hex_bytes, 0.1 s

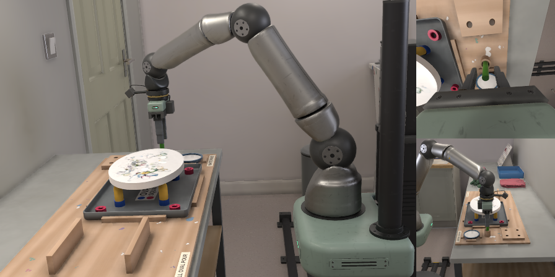R -170 404 1524, 0 100 0, 9 0 100, 40. Base. Camera 1317, -2 26 96, 100 7 0

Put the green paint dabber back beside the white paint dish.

801800730800800800A2C800800800
